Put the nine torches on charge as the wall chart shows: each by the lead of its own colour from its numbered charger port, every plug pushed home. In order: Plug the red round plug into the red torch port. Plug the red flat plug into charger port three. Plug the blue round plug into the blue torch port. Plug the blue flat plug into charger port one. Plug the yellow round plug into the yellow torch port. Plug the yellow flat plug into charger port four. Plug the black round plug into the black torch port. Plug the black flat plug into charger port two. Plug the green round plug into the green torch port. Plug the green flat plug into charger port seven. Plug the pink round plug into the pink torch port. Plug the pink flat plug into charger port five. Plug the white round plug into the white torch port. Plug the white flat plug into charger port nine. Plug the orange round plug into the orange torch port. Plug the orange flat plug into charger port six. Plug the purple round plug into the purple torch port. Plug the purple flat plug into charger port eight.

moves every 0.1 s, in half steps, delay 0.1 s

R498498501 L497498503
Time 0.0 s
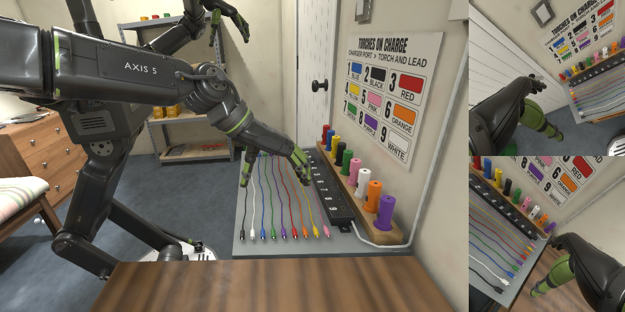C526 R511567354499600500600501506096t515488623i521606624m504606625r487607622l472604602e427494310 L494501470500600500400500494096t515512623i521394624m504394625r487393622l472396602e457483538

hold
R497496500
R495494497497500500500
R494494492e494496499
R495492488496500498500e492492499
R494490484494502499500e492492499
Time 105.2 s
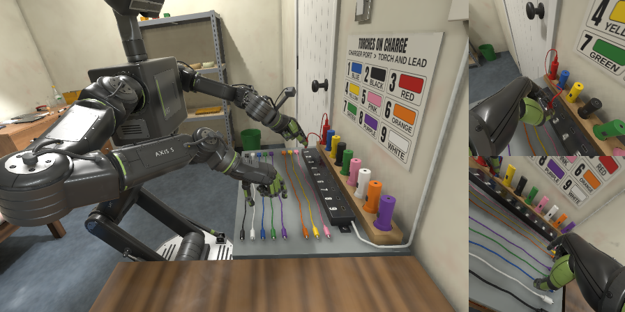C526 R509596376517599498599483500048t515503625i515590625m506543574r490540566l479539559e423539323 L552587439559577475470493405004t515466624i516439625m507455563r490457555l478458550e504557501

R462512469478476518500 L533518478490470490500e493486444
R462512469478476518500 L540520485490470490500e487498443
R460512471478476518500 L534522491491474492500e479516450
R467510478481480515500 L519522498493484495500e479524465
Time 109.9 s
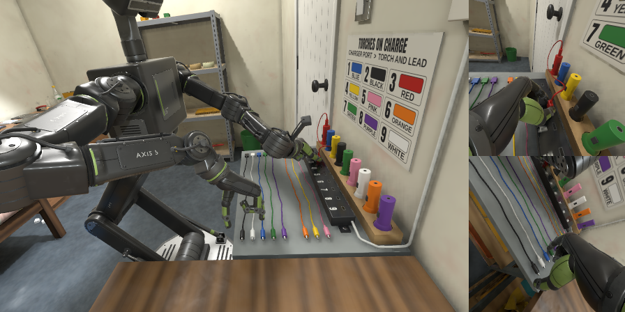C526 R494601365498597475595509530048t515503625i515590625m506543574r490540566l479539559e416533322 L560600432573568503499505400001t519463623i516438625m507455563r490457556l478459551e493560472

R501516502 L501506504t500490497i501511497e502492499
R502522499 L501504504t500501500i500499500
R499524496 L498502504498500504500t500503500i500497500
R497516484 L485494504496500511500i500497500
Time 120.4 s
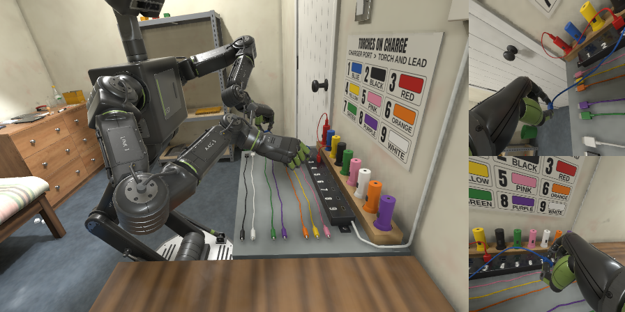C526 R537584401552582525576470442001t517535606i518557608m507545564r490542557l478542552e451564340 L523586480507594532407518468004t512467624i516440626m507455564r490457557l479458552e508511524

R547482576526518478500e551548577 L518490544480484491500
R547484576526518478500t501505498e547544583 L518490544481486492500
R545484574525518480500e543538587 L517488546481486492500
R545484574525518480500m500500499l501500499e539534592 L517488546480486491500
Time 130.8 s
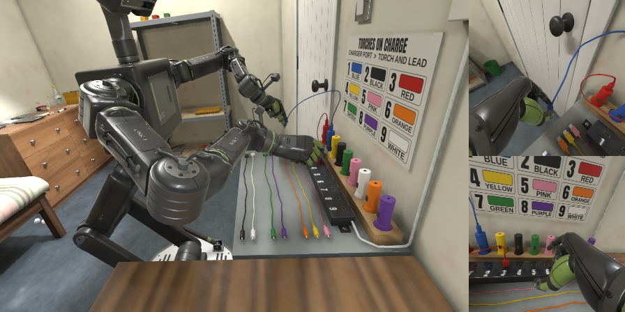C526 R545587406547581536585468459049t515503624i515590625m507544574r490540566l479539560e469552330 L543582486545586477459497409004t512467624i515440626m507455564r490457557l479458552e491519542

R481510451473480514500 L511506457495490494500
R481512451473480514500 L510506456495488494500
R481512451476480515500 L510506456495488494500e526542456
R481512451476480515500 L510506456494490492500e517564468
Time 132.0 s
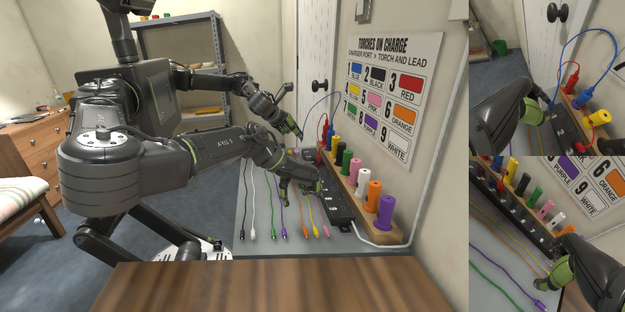C526 R531597374508600495599492515049t515503624i515590625m507544574r490540566l479539560e454533315 L553587457563576481484489402004t512466624i516440627m507455564r490457557l479458552e502547514

R479512458475480513500 L538528490493482488500t502487496i501513495m500500499r500500499l500500499e490550459
R484510464478484511500 L523524497495488491500t503485495i502515495e488540473
R488506476484488508500 L508516501496494495500t503483495i503516495e491526486
R492502491 L501508502t503485496i503514496
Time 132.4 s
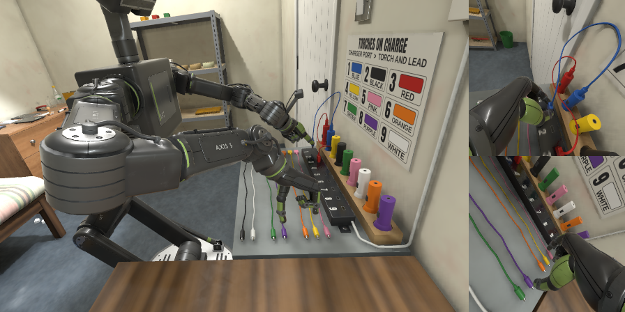C526 R527600364500598478595506529049t515503624i515590625m507544574r490540566l479539560e452531314 L561593454570571486496485401004t512466624i515440626m507455563r490457556l478458551e500558505

R496500498 Lt502490497i501510497
hold
hold
hold
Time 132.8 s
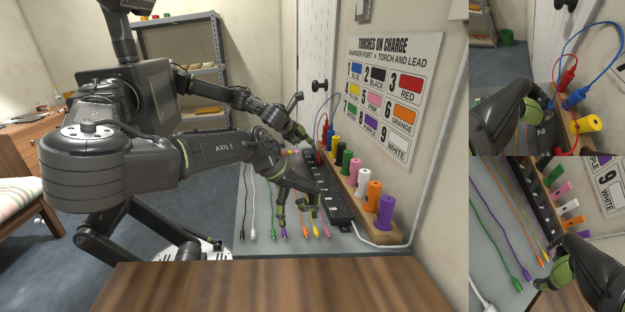C526 R526601362499597475594509532049t515503624i515590625m507544574r490540566l479539560e452530314 L562594454570570486497484401004t512466624i516439626m507455563r490457556l478458551e499559505

hold
R499498506 L499496506
hold
hold
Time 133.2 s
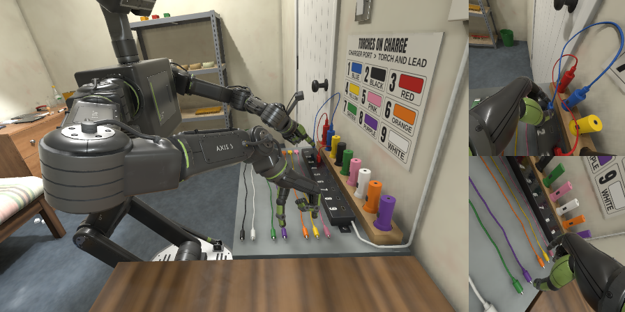C526 R526601362499597475594509531049t515503624i515590625m507544574r490540566l479539560e452530314 L562594455570570486497484401004t512466624i516439626m507455563r490457556l478458551e499559505

hold
L494504499502490496500e492524478
L490510498504482492500e484542461
L492512499503486495500t503489497i502511497e486534470
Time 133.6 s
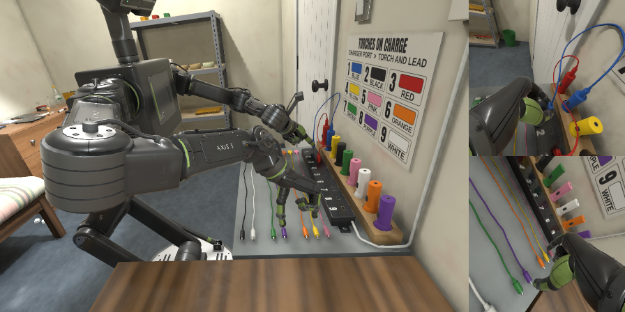C526 R526601362499597475594509531049t515503624i515590625m507544574r490540566l479539560e452530314 L561595455572569490501484401004t512466624i516439626m507455563r490457556l478458551e499561504

L497508503
L498504507i501510497
R498496504 L498502507502500499500t502490497
L498502504510500500500
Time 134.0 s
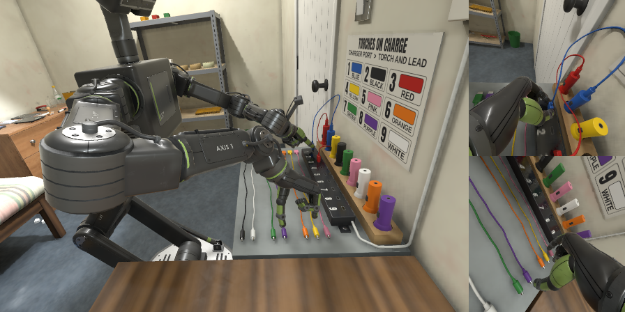C526 R526601362499597475594509531049t515503624i515590625m507544574r490540566l479539560e452530314 L561597455574567494505486401004t513466624i516439626m507455563r490457556l478458551e497565501

L499502496520500502500
L499502493523500502500t500489497i502511497
L499502493520500502500t500487496i502513496e510484471
L500502497t500485496i502515495
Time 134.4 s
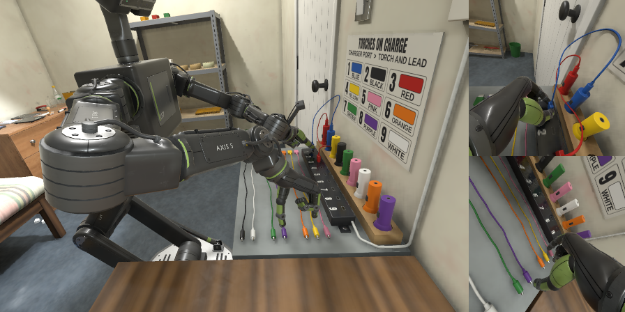C526 R526601362499597475594509531049t515503624i515590625m507544574r490540566l479539560e452530314 L561597454573568503505499400004t514466624i516439626m507455563r490457556l478458551e497565497

Lt500484495i502517494
Lt500483494i503519493
Lt501481493i504520492
hold
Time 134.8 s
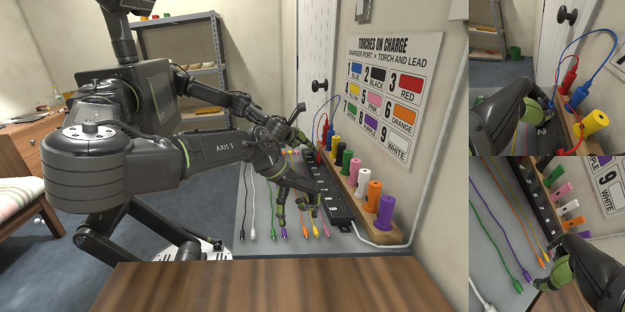C526 R526601363499597475594509531049t515503624i515590625m507544574r490540566l479539560e452531314 L561597454573568504505501400003t514466624i515440626m507455563r490457556l478458551e498563495

L501504502499500506500i503520493
L503504500500500510500i501519493
L503506500499500508500
L500512500
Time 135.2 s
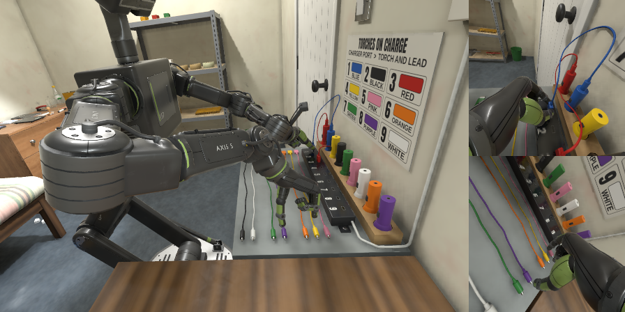C526 R526601362499597475594509531049t515503624i515590625m507544574r490540566l479539560e452531314 L561597454571571505505502400003t513466624i515440626m507455563r490457556l478458551e498562494

hold
hold
hold
L500510500t503471488i506529487
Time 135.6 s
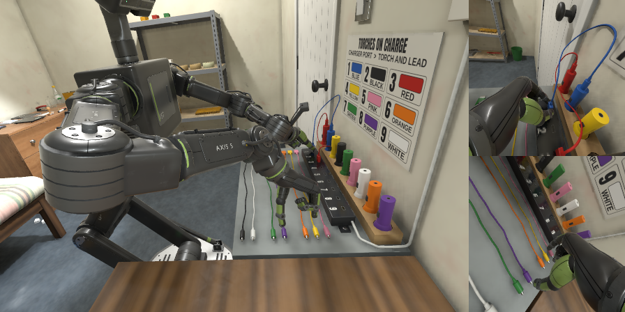C526 R526601362499597475594509531049t515503624i515590625m507544574r490540566l479539560e452531314 L561598454570571505505501400003t513466624i515440626m507455563r490457556l478458551e498562494

L500514500t505460479i508540477
L500516500t506459478i509541476
L500520500
L500522500i508541475
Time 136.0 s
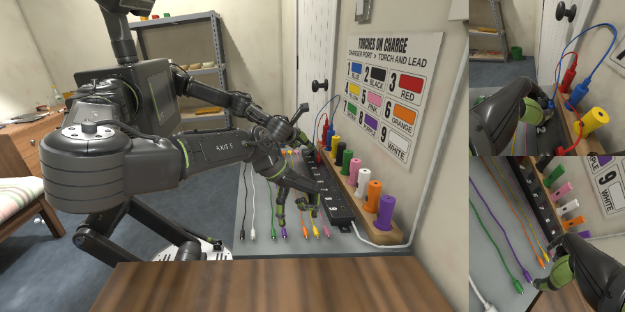C526 R526601362499597475594509531049t515503624i515590625m507544574r490540566l479539560e452531314 L562598453571571505505501400002t513464624i516440626m507455563r490457556l478458551e498563494

L500522500
L498520501
L500522503500500503500t507462479i508543475
L500522503
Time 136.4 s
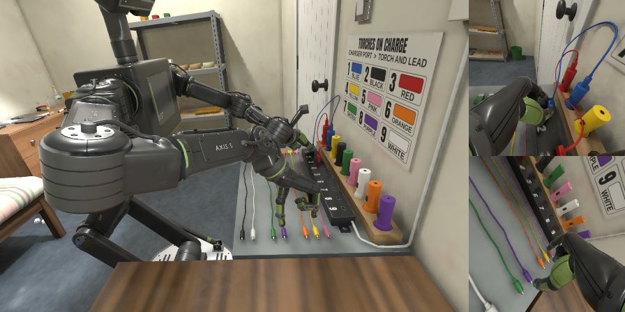C526 R526601362499597475594509531049t515503624i515590625m507544574r490540566l479539560e452531314 L562599453571570504505501400001t514463623i516439626m507455563r490457556l478458551e498563493

L500522503
hold
hold
R501506502 L501512504t504471486i505535483
R500514500498500501500 L501506504t501490496i501513496
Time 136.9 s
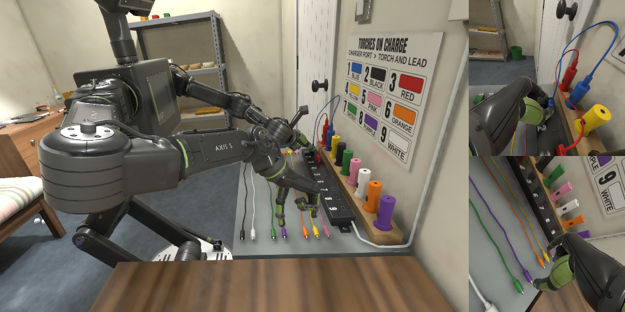C526 R526601362499597475595509531049t515503624i515590625m507544574r490540566l479539560e452531314 L561600453571570505505501400001t515462623i516438626m507455563r490457556l478458551e498564493

R499522498 L500504503t500501500i500499500
R497522497 L497502503498502504500t500503500i500497500
R497514484 L484494503496510511500t500504500i500495500e505490522
R494504471 L470480501495518519500t500507500i499496499m500501505r500501502l500500503e512474537
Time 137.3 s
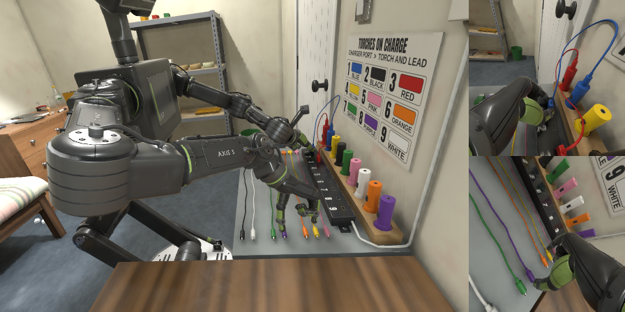C526 R526605362498597474594510531049t515503624i515590625m507544574r490540566l479539560e453532315 L561600453569572504504501400005t515465623i516436627m507455563r490457556l478458551e498564493

R492500462 L463472502502520522500t500506501i499499499m499500506r500502506l500501503e524444535
R494498461 L466476502509518521500i499501499m499500506r500502506l501502506e526430520
R496498464 L473480504518516516500t500501501r500501502l500501503e524428504
R497498471 L479484507522514511500m500500502r500501503l500500503e521432493
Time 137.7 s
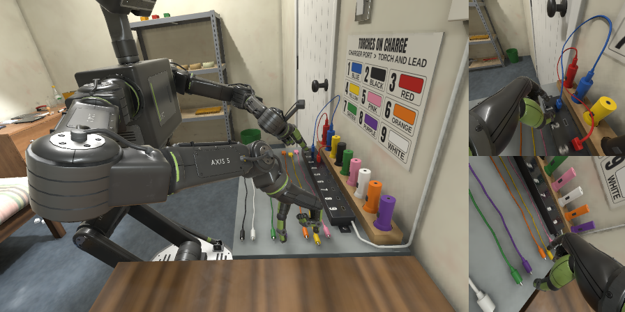C526 R525606354499597474594510531049t515503624i515590625m507544574r490540566l479539560e448532312 L554596453559581497491503400012t515472624i516433626m506456569r490459561l478460555e502554500

R497498484 L481484508523516509500m500500502r500500502l500500502e515444493
L481484508522518511500m500500502r500499503e510456497
L481484508521522513500m500500502r500500502e507464502
L481486508521524516500m500500502r500500502l500500501
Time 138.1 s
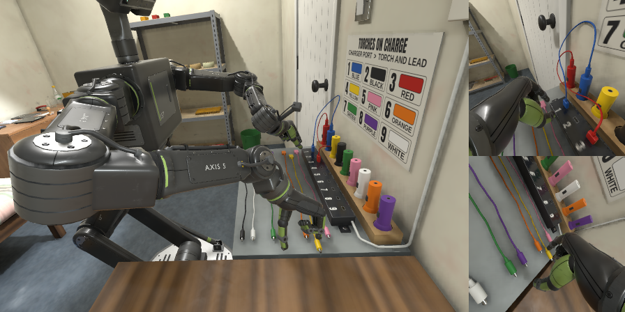C526 R525606350499597475594510531049t515503624i515591625m507544574r490540566l479539560e445531312 L550593455553585504478518404012t515472625i515433625m506456571r490460564l478460558e505542500

L481484508520524518500m500500502
Ri500499501 L481484508518524516500m500500502
L482488507517522514500l501501501
L487490506515518511500
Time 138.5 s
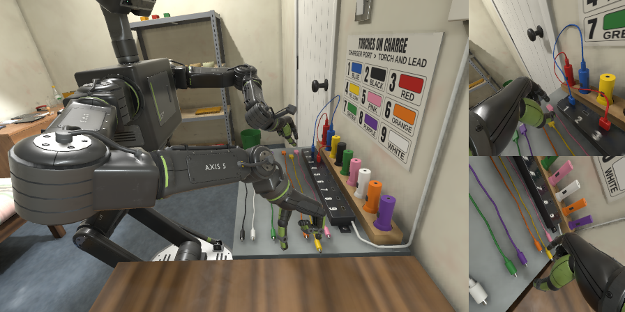C526 R525606350499597474594510531049t515503624i515591625m507544574r490540566l479539560e445531312 L546591456544589509459529413012t515472625i515433625m506456573r490460566l478460559e506536502

L493494504508510506500
hold
hold
R500492503t501504496i500502499 L498500501504504505500
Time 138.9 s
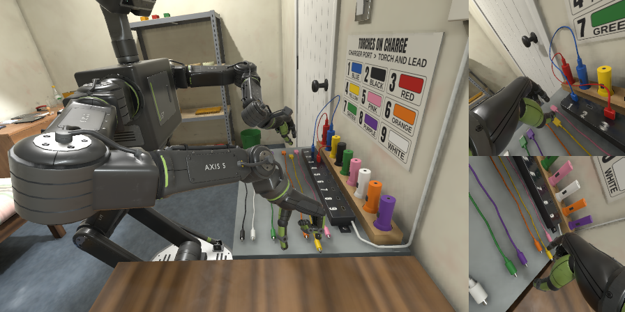C526 R525606350499597474594510531049t515503624i515590626m507544574r490540566l479539560e445531312 L544590457540591511450532419012t515472625i515434625m506456574r490460566l479461560e506534503

R500486503t501510489 L498502501509510508500
R501482504500502500500t500511483i500502500 L500506500516516513500
R503482503500504500500t500509486 L500508500520520515500
R505490503500508497500t500509492 L500510500522520518500e501486486
